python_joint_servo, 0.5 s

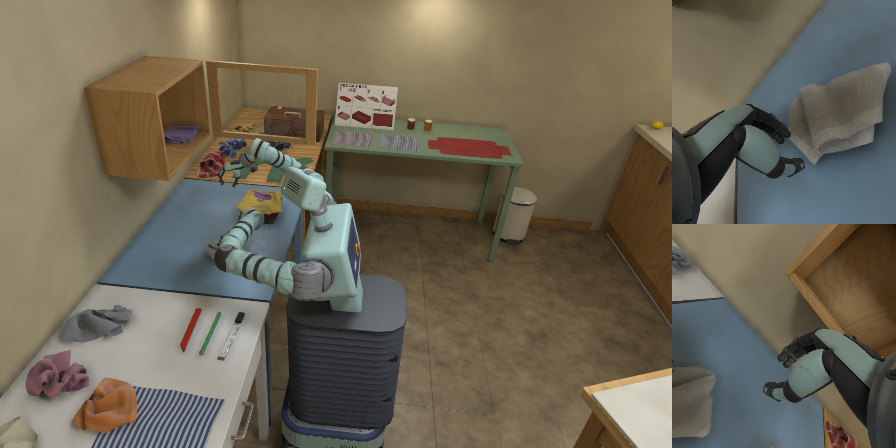R joints 66 81 -6 118 112 -114 79, 516 -302 302, 21 1 -98, 98 8 21, 34, tips 13 16 104, 17 63 105, 4 63 105. L joints 105 6 -76 84 84 -113 135, 489 -174 62, 5 0 -100, -100 2 -5, 33, tips 13 -16 104, 18 -62 105, 4 -62 105. Torso joints 149. Base. Camera -49 1387 1227, 6 -84 -54, -99 -10 5
right.servo_j([1.157, 1.419, -0.098, 2.065, 1.951, -1.987, 1.378])
right.gripper.move(0.034)
right.move_thumb(0.013, 0.016, 0.104)
right.move_index(0.017, 0.063, 0.105)
right.move_middle(0.004, 0.063, 0.105)
left.servo_j([1.828, 0.112, -1.328, 1.460, 1.468, -1.976, 2.349])
left.gripper.move(0.033)
left.move_thumb(0.013, -0.016, 0.104)
left.move_index(0.018, -0.062, 0.105)
left.move_middle(0.004, -0.062, 0.105)
torso.move(0.149)
base.move(0.000, 0.000, 0.000)

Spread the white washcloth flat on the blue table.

right.move_thumb(0.013, 0.017, 0.104)
right.move_middle(0.004, 0.063, 0.106)
left.servo_j([1.823, 0.094, -1.332, 1.412, 1.472, -1.976, 2.362])
left.gripper.move(0.024)
left.move_thumb(0.013, -0.024, 0.103)
left.move_index(0.018, -0.058, 0.105)
left.move_middle(0.004, -0.059, 0.105)
